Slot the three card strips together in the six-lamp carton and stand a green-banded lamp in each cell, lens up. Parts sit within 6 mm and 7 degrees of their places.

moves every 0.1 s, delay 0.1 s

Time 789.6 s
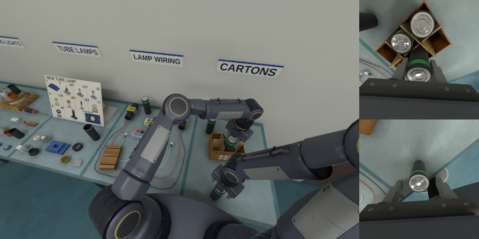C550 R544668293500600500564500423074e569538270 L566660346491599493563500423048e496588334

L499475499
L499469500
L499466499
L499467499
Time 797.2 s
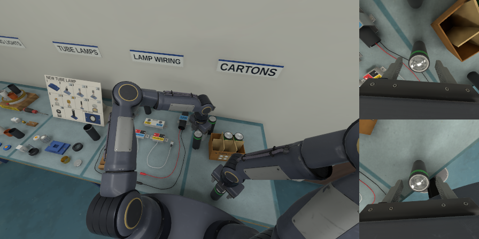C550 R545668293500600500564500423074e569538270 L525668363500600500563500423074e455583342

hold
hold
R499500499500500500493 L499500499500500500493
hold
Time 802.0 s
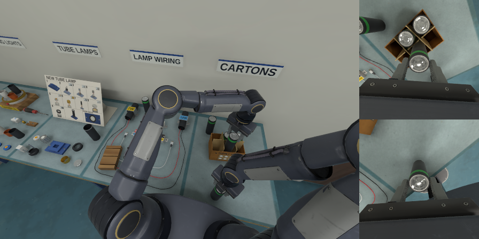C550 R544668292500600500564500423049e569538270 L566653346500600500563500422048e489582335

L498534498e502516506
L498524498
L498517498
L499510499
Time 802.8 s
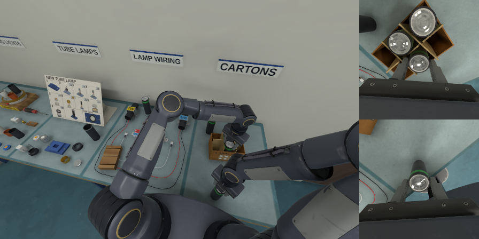C550 R544668293500600500564500423049e569538270 L565667346500600500563500422048e490588337

L499500499500500500510
hold
hold
hold
L499499500
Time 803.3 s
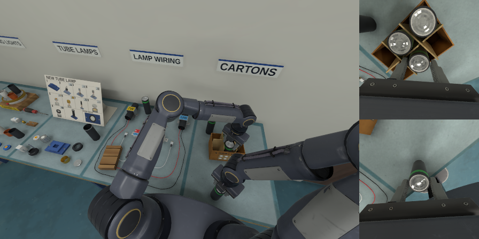C550 R544668293500600500564500423049e569538270 L565667346500600500563500422058e490588337

hold
R499498500 L499497499
R499491499 L500490499
R499482499 L498481500500500500516
R499468498 L490474505501498499500
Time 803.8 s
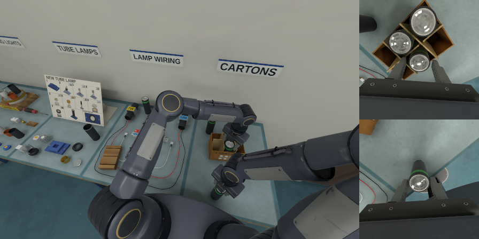C550 R544665292500600500564500423049e571537265 L565664346500600500563500422058e489586336

R499456499 L480472513501496499500
R499449499 L468481522502493498500e467488507
R500449501 L459494529502491498500e459493510
R504450507 L454499533502490497500e457493508
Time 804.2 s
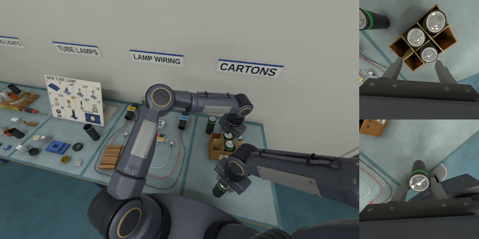C550 R545646293500600501564501423049e579535243 L555655353502600503569500427074e475580339

R510454514 L455500532502490497500e459493504
R518466524 L455500531503490498500e462494502
R525477534 L455499532503489498500e463494500
R529490538 L456499532503490498500e466496499
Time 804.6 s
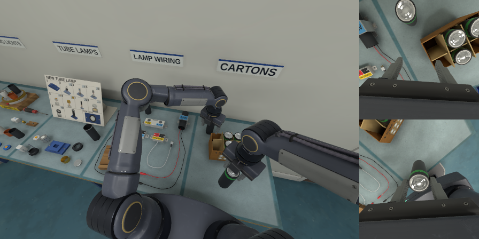C550 R549630299499600500564501423049e581535237 L538655366505600506578500438074e462578340

R531497540 L455500532503490498500e467497497
R532499541 L454499532503489499500e469498496
R530499539 L455499531503490499500e472499496
R530500539500501499500 L455499531503490499500e474500496
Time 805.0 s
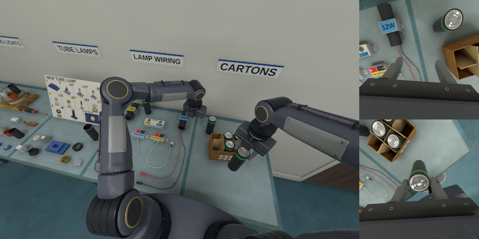C550 R564627319499600500564500423049e580536251 L516655382507599512588500453074e444576338

R531500540 L455499532504490498500e476501496
R531500540 L455499532504490498500e478501495
R528500536 L455499532504490499500e481503496
R521502526 L455499531503490500500e483506498
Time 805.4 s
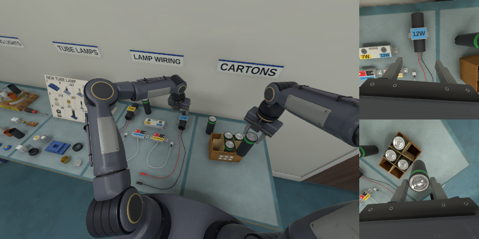C550 R578628336500600499563499422049e581540265 L496655396507598518594500466074e434576335

R513505516 L454499532503489499500e484507498
R505504506 L455499531504489499500e487508499
R501500501 L454498532504490500500e489509500
L454498532504490500500e491511502
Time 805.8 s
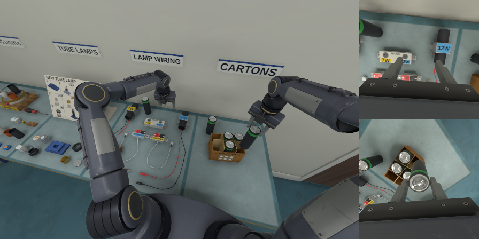C550 R583629342500600500563499422049e582541269 L476655410505597524598500482074e428579335

R500499499 L454499532504490500500e493513503
L456500531504490500500
L454501532504489500500
L456506531504490500500
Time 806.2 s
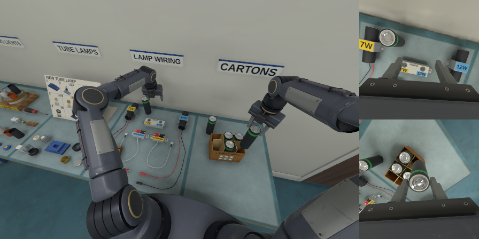C550 R583629343500600500563500422049e582541269 L456655425501596529600500497074e426585336

L460512528504491500500
L470513520503493500500
L482510511502496501500
L492505505
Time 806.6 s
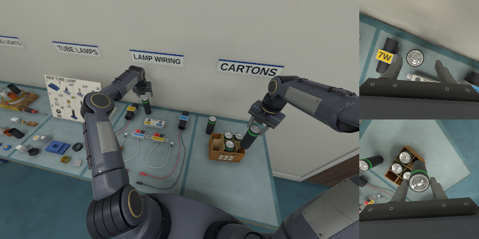C550 R583629343500600500563500422049e582541269 L440660435497594533600500509074e427594340

hold
hold
hold
hold
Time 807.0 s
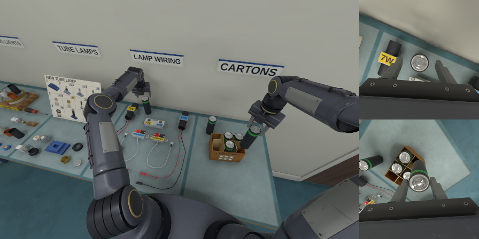C550 R583629343500600500563500422049e582541269 L439661437496594534600500510074e427594340

hold
R501499498 L502498498
hold
L502499498
hold
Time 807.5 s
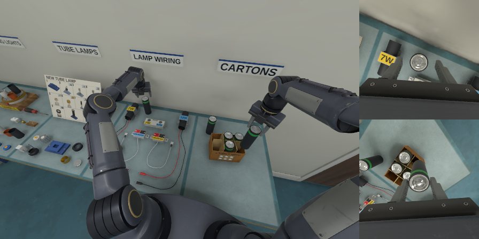C550 R583629342500600500563500422049e582541269 L440661436496594534600500510074e427594340

hold
R499504500
R498510500
R498514501 L500499499
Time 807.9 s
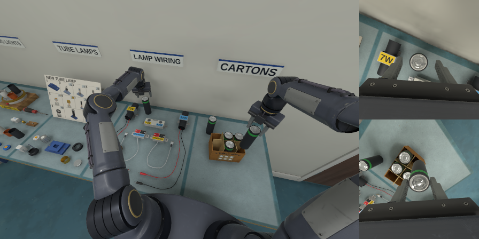C550 R582631343500600500563499422049e582542270 L440661436496594534600500510074e427594340

R498515501
R496512501
R495508502
R495506502
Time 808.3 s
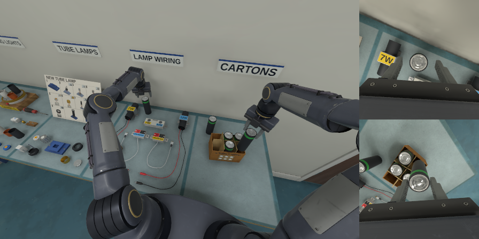C550 R581637344500600499563499422049e581543273 L440661436496594534600500510074e427594340

R495505502
hold
hold
hold
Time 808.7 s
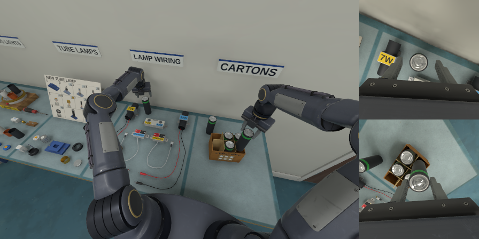C550 R579639345500600500563499422049e581544275 L440661436496594534600500510074e427594340

R500506499 L501504498
R500514499 L501510498
R501526499 L500514499
R501535498 L500512499
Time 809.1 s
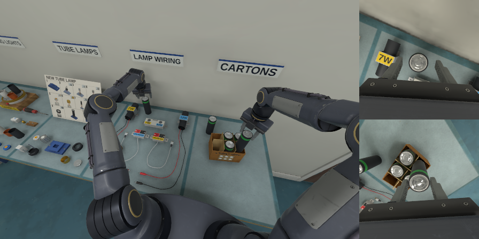C550 R580645345500600500563500422049e581545278 L440665436496594534600500510074e427595340

R501540497 L500507498
R501539497 L500501498
R501532497
R501522498
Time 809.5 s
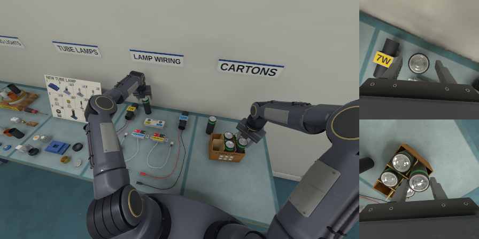C550 R580660344500600499563499422049e582549284 L440667436496594534600500510074e427596340

R501514499
R501509499
R500504498
hold
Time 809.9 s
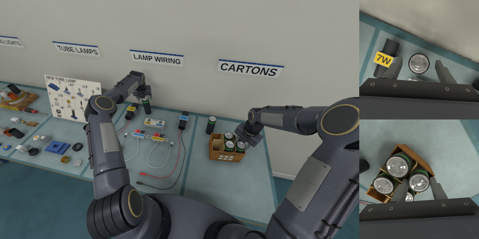C550 R580666344500600500563499422049e582552288 L440667436496594534600500510074e427596340

R500499499
hold
R500499499500499500510 L501499499500500500493
R500499499500499500509
hold
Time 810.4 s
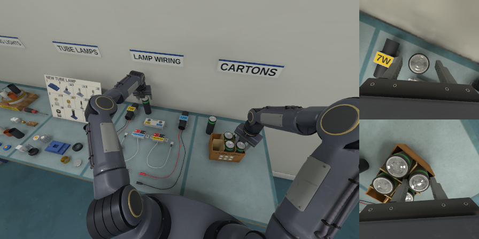C550 R580667344500600500564499423049e582552288 L440667436496594534600500510074e427596340

L500499498501500500493
L500499498501500500493
L500499499500500500493
L500499499500500500493
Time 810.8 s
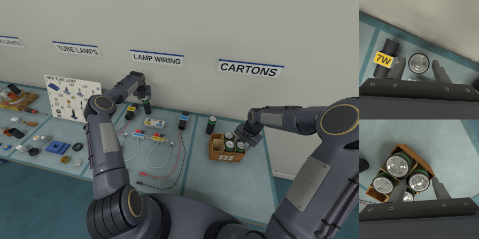C550 R580666344500600500564499423058e582552288 L440667436496594534600500510056e427596340

L501499499500500500493e500505501
L500498498500499500493
L500498498500500500493
L500498499
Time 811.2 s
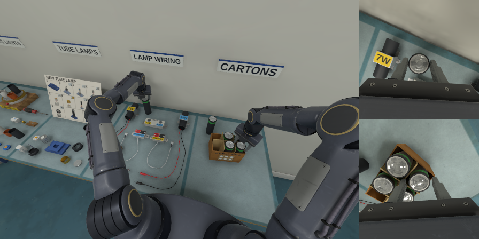C550 R580667344500600500564499423058e582553288 L440667436496594534599500510049e426597340

hold
R501498499 L501497499
R501492499 L501489499
R500483498500501500500 L501478499
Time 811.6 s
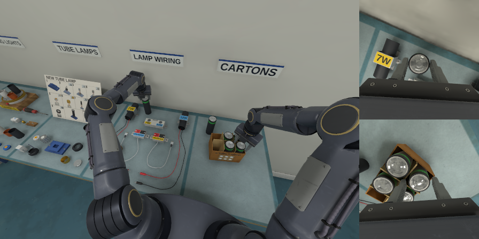C550 R580665344500600499564499423058e582552287 L440666436497594534600500510049e426596340

R500470498 L500463498
R503460496 L500450498
R514465486 L501444498
R526476476 L504444497500501500500
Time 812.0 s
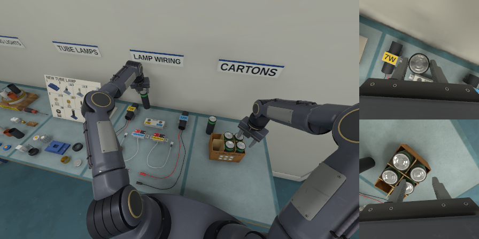C550 R581653343501600500563499423058e582548281 L440650436497594534600500510049e428590339

R534487468 L513447491500503500500e507481495
R535494466 L523454484500505500500
R535496467501500500500 L534469477500508500500
R533497469 L542484472500511500500
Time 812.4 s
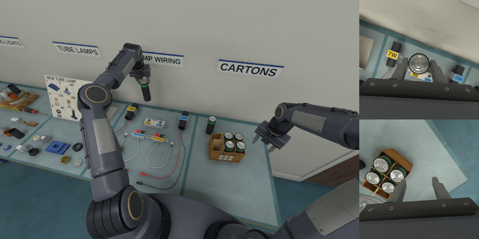C550 R597648328500600500563500423058e587542265 L449628430499594534600500502049e429578334

R525497475500500500500 L547493468500512500500
R515498485 L546498468500512500500e497485489
R507499493 L547500469500512500500e499489492
R502500497 L547499469500512500500e503490494
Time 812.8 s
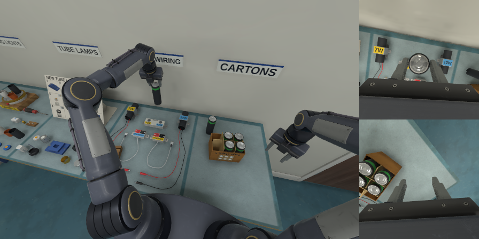C550 R605647321500600500563500423058e589541260 L467627419504594534599501486049e428571330

L547498468500512499500e505491496
L546499468500511499500
L548499468500512500500
L547499468500512500500
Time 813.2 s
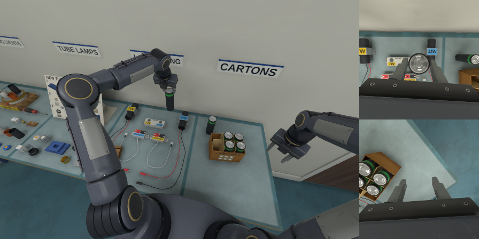C550 R605647321500600500563500423058e589541260 L490627404511594533594501467049e431565327

L548499468500512500500e513497503
L546498468500512500500e514500505
L547499467499512500500
L546499469499512500500
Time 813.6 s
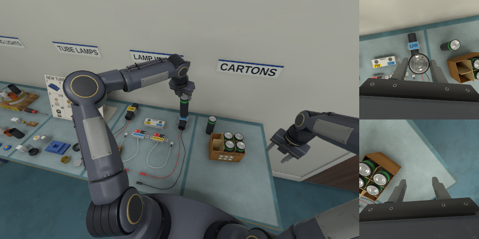C550 R605647321500600500563500423058e589541260 L509626392516594530588501452049e435564328

L546499469500512499500
L546499468500512499500
L546499468500512500500e525504507
L546499467500512500500e527506508
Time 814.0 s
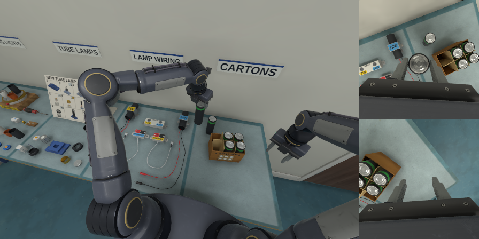C550 R605647321500600500563500423058e588541260 L529626379521594527577500437049e445563330

L546499468500511500500e529506507
L543499470500511499500
L532502477500508499500
L520505485500505500500
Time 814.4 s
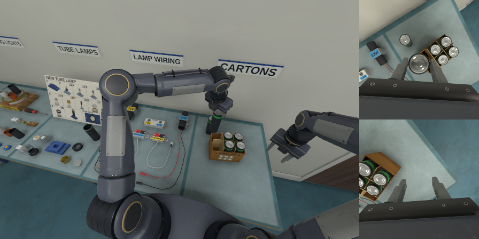C550 R605647321500600500563500423058e588541260 L550627365526594522565500424049e459566332

L508504493500503500500
hold
hold
L499498499
